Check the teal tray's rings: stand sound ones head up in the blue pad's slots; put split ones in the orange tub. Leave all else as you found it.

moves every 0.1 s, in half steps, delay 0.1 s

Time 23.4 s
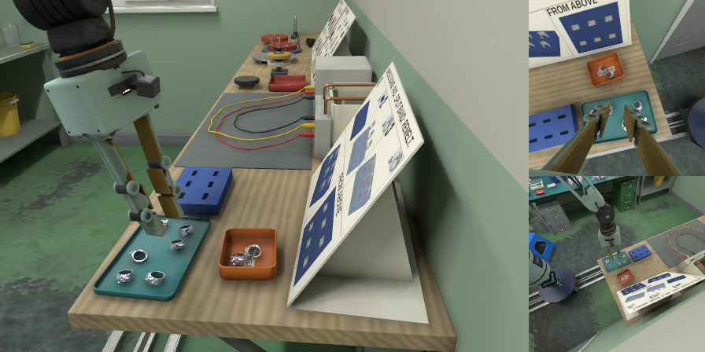C526 R455586395519598502447512416035e402412328

R444520506503530528500
R456528505501526526500
R472536501500522522500
R488532499500534516500
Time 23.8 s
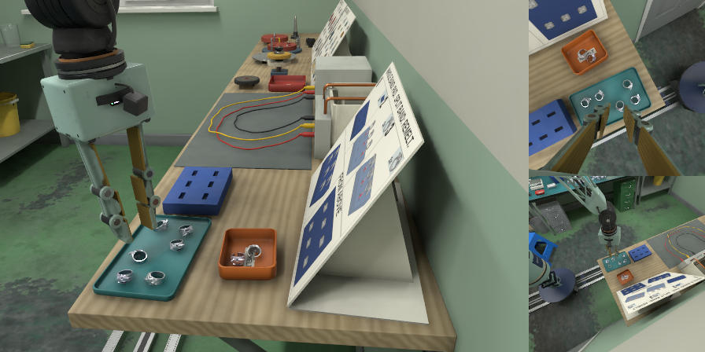C526 R447590396506600500431504427035e404414330

R496516498501558510500
R498504500500576504500
R500500498502582502500
R500502500502582500500
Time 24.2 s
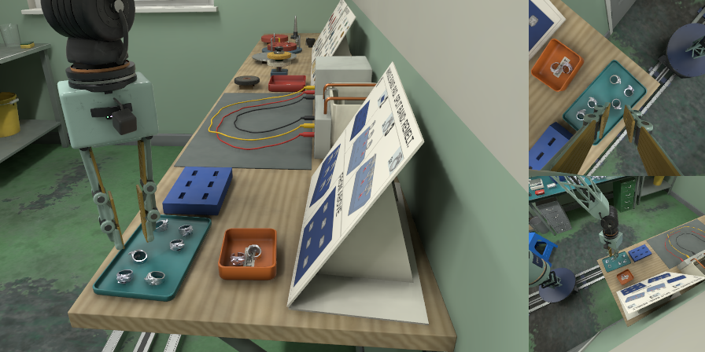C526 R446593396500600500406500465035e407418332

R500500498500582500500
R498500500500582500500
R500500500500582500500
R500500500500580502500
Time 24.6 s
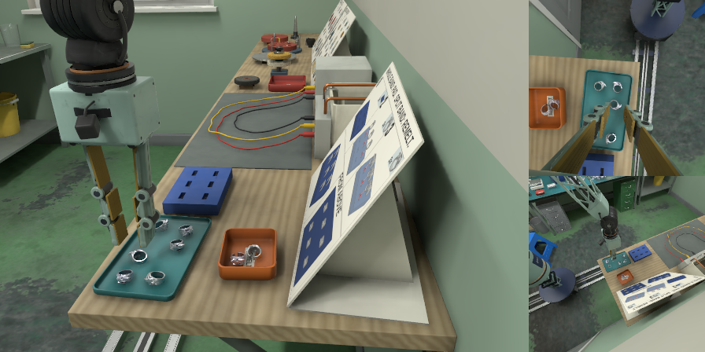C526 R446593396501600500403501526035e407417332

R500500500500582502500
R500500500500582500500
R500500500500582500500
R500500500500582500500
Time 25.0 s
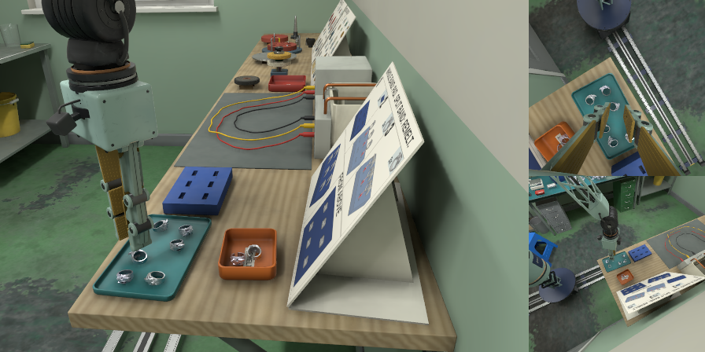C526 R446593396500600500436500577035e407418332

R500500500500582500500
R498500500500580500500
R500500500500582500500
R500500500500582500500
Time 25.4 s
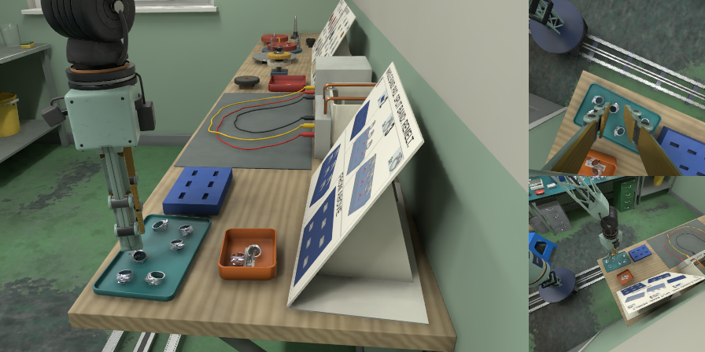C526 R446593396500600500492500600035e407418332

R500500500500582500500
R500500500500582500500
R500500500500582500500
R500506500500564500500
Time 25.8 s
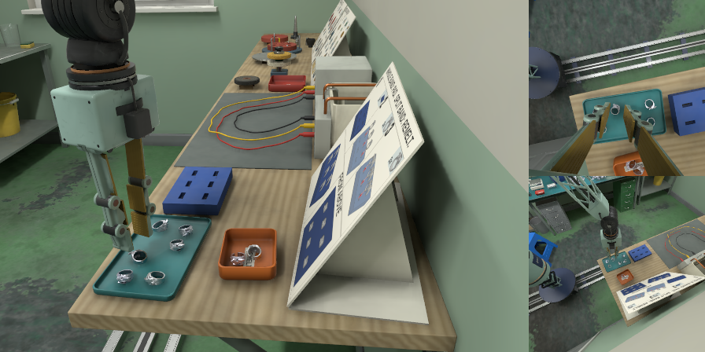C526 R446593396500600500558500581035e407418332

R500518500500530500500
R500520500
R500512500
hold
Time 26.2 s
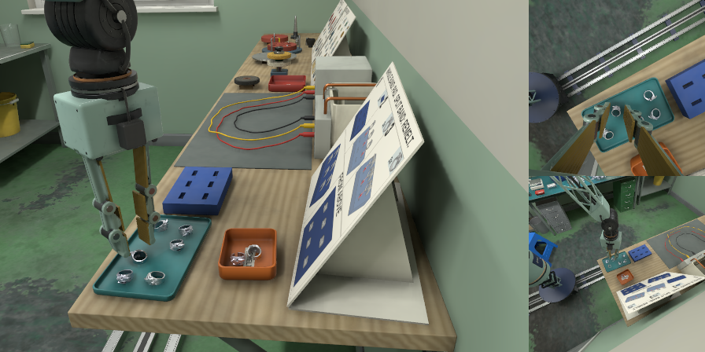C526 R446596396500600500569500573035e408419333

R500500500500500500500
hold
hold
R500500500500500500496
hold
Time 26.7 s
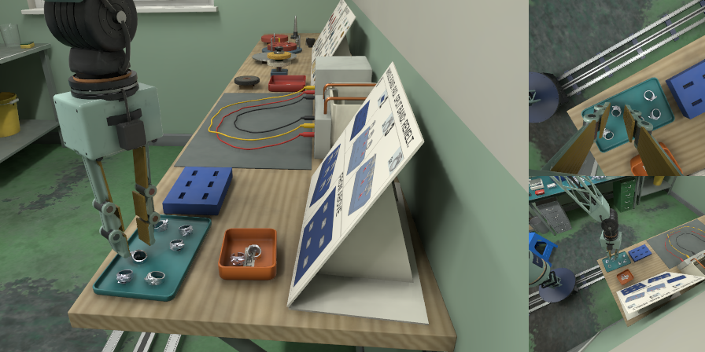C526 R446596396500600500569500573033e408419333

R500506500
R500514498
R500520498
R500520500502498500500
